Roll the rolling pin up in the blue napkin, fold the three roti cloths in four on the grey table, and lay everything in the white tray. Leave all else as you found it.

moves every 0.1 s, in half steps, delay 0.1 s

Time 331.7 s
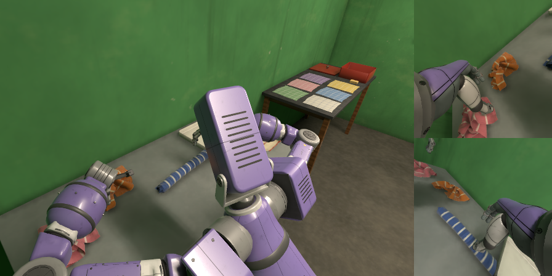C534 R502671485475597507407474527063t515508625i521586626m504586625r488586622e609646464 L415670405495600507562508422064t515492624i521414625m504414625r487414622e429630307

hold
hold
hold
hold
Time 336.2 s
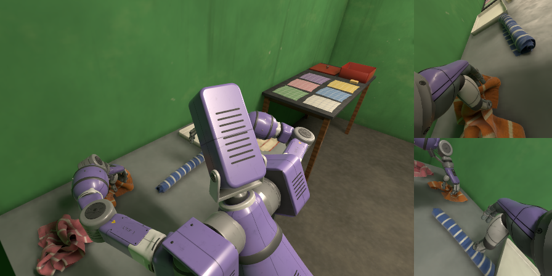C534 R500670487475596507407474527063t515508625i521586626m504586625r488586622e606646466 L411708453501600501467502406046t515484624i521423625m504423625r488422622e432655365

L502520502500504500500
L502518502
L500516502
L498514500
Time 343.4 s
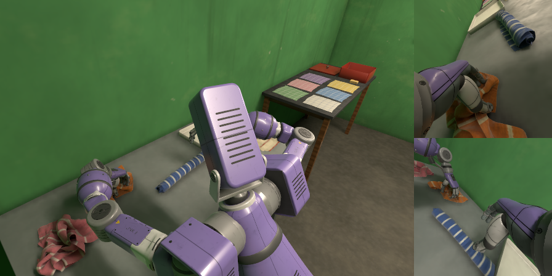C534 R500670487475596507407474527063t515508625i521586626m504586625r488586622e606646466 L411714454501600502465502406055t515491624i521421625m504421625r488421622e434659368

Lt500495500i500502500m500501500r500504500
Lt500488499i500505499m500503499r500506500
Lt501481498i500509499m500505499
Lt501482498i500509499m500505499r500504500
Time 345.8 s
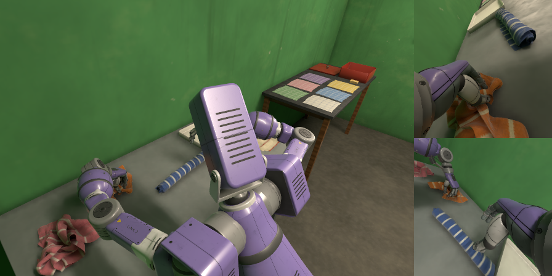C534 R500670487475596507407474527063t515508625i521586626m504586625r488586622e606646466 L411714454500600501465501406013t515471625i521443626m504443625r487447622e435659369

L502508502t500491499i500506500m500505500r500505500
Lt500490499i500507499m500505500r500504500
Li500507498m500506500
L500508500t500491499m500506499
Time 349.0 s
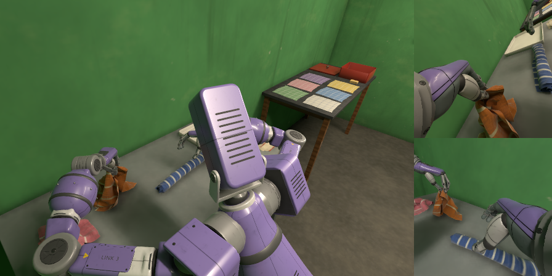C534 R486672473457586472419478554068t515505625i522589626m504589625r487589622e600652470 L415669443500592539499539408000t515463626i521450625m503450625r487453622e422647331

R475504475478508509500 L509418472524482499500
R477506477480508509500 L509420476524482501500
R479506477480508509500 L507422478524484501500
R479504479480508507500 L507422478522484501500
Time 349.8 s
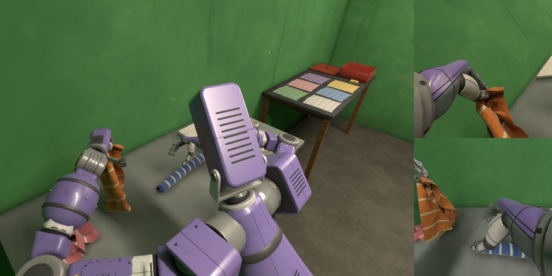C534 R476673463444569454428488569069t515505625i522589626m504589625r487589622e595657471 L417635434485573566518568429000t515462626i521451625m503451625r487453622e423642315

R479504477480508507500 L509422480522484507500
R479502479480508507500e486512501 L507418480524486507500
R479506479482508507500 L505426482522486507500
R481506481484508507500 L505430484520486507500
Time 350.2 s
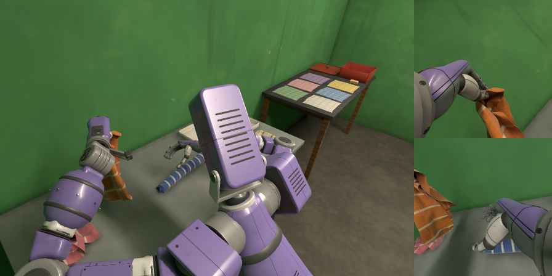C534 R471673458438558448433495574069t515505625i522589626m504589625r487589622e592661472 L419619431474561575521579443000t515463626i521451625m503451625r487453622e424640313

R485504481484506505500 L506438488518488507500
R488502488488504504500 L504452492514490507500
R492502492492504504500 L502470494508494504500
L502486498504498502500
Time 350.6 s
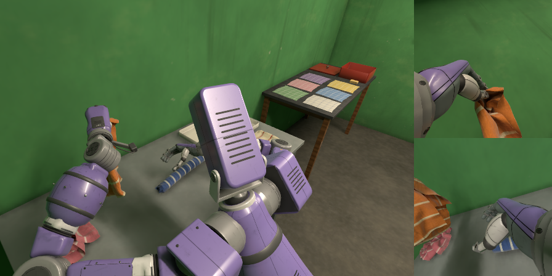C534 R468674455434551445436500577069t515505625i522589626m504589625r487589622e589665472 L419607428465551579521586454000t515463626i521451625m503451625r487453622e423639314

hold
hold
hold
hold
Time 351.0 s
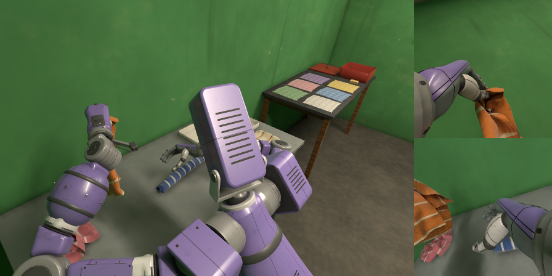C534 R468674454433550445436500577069t515505625i522589626m504589625r487589622e589666472 L419605428465550579521587455000t515463626i521451625m503451625r487453622e423638315

hold
hold
hold
hold
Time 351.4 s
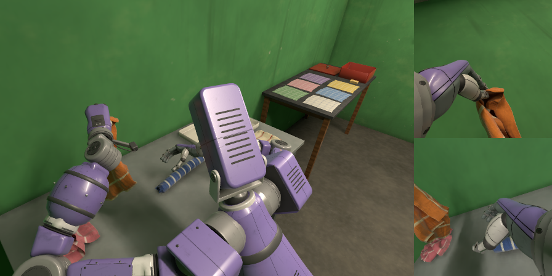C534 R468674454433550445436500577069t515505625i522589626m504589625r487589622e589666472 L420606428465550579521587455000t515463626i521451625m503451625r487453622e423638315

hold
hold
hold
hold
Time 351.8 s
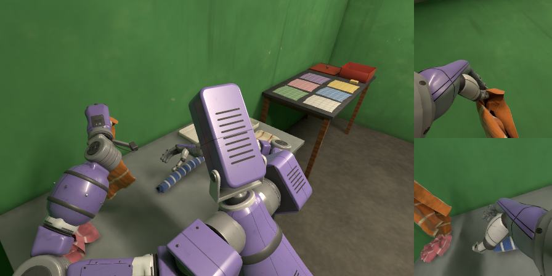C534 R468674454433550445436500577069t515505625i522589626m504589625r487589622e589666472 L420606428465550579521587454000t515463626i521451625m503451625r487453622e423638315

hold
hold
hold
hold
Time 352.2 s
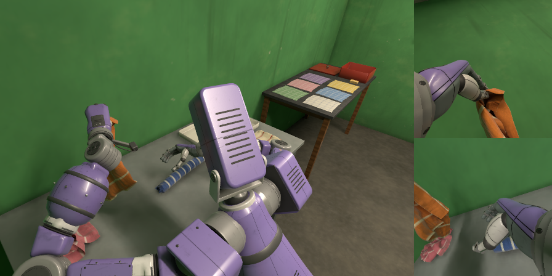C534 R468674454433550445436500577069t515505625i522589626m504589625r487589622e589666472 L419606428465550579521587454000t515463626i521451625m503451625r487453622e423638315

hold
hold
hold
hold
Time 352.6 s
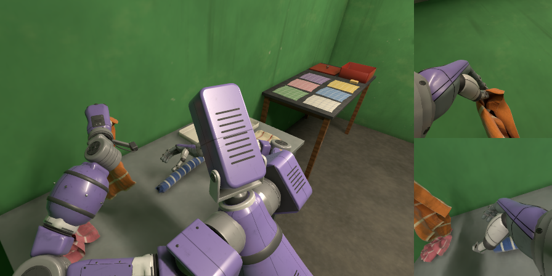C534 R468674454433550445436500577069t515505625i522589626m504589625r487589622e589666472 L419606428465550579521587454000t515463626i521451625m503451625r487453622e423638315

hold
hold
hold
hold
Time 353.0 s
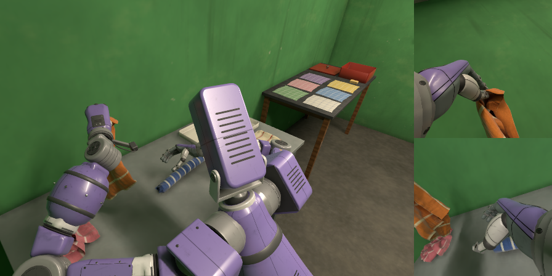C534 R468674454433550445436500577069t515505625i522589626m504589625r487589622e589666472 L419606428465550579521587454000t515463626i521451625m503451625r487453622e423638315

hold
hold
hold
hold
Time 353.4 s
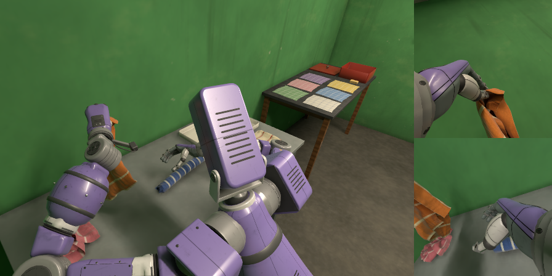C534 R468674454433550445436500577069t515505625i522589626m504589625r487589622e589666472 L420606428465550579521587454000t515463626i521451625m503451625r487453622e423638315

hold
hold
R492498502500498500500
R484494501500496500500
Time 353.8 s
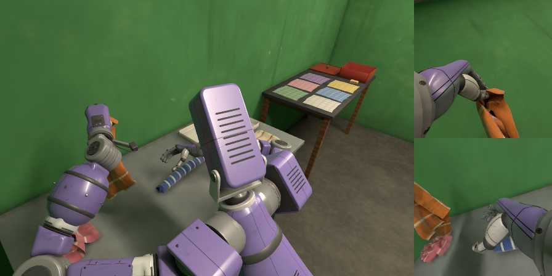C534 R468674454433550445436500577069t515505625i522589626m504589625r487589622e589666472 L420606428465550579521587454000t515463626i521451625m503451625r487453622e423638315

R474488505498492502500m500499500
R464482505496490502500m500500499r500499500
R456478508496488504500t501505500i499498500m500499500
R450476508496488504500t500501500m500498500r500498500
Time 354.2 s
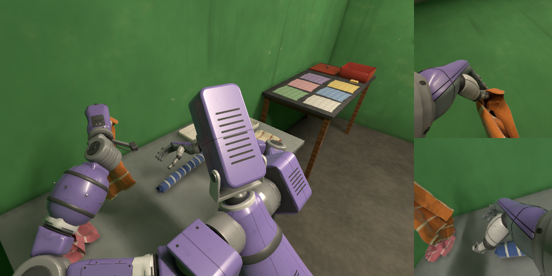C534 R462671455436548440432501573068t515505625i521589626m504589625r487589622e584667473 L420606428465550579521587454000t515463626i521451625m503451625r487453622e423638315

R448476510496488504500t500506500i500497500r500499500
R448476510496488504500t500499500i500499500r500499500
R448476510496486504500t500499500
R448476508496486504500t500499500r500498500
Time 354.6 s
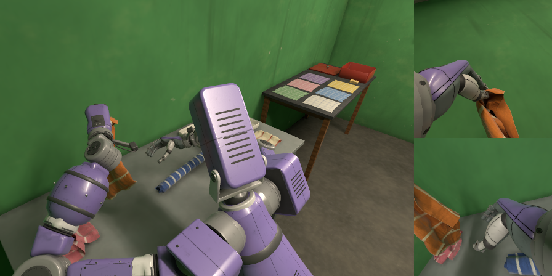C534 R451666457441545433425501567063t515509625i521586626m504587625r488588622e572668475 L420606428465550579521587454000t515463626i521451625m503451625r487453622e423638315

R448474508498488504500i500499500m500499500e440494504
R448474508498488504500m500498500
R450476510496488504500t500504500i500498500
R450476508496488504500t500501500r500499500
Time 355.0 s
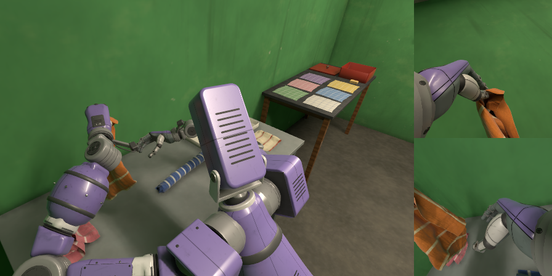C534 R441661458447542426419500559063t515508625i521586626m504586625r488586622e559668475 L420606428465550579521587454000t515463626i521451625m503451625r487453622e423638315

R452478508496488504500t500505500i500497500m500498500
R458480506498490504500t500499500i500499500m500499500
R468486505498492502500i500501500
R480490503i500501500
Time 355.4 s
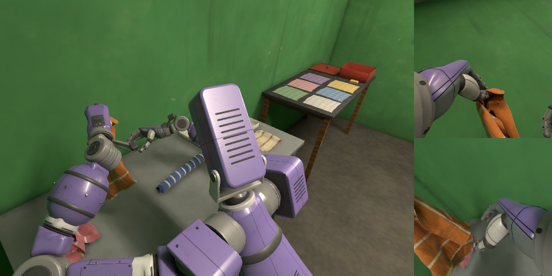C534 R432656459452538421414500552058t515511625i521583626m504584625r488585622e546668473 L419606428465550579521587454000t515463626i521451625m503451625r487453622e423638315

R490494502498498500500
hold
hold
hold
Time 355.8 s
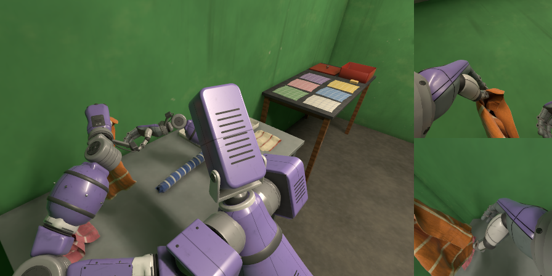C534 R430655459453538420414500550060t515509625i521584626m504584625r488585622e542667472 L420606428465550579521587454000t515463626i521451625m503451625r487453622e423638315

R496502496500498500500
R490504494500496502500r500499500
R481506485498492502500t500504500i500498500m500499500
R475510481498490502500t500501500i500499500r500498500
R471510475498488502500t500505500i500498500m500498500r500499500
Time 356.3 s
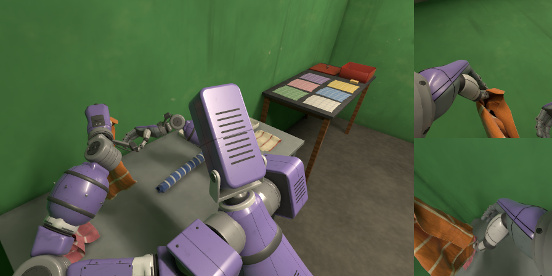C534 R428656458455537418412500548059t515510625i521584626m504584625r488585622e539667471 L420606428465550579521587454000t515463626i521451625m503451625r487453622e423638315

R471510475498488502500t500499500i501500500m500499500r500499500
R471510473498490500500t500499500i500499500
R473510475498492500500t500500499r500499500
R477508477m500499500
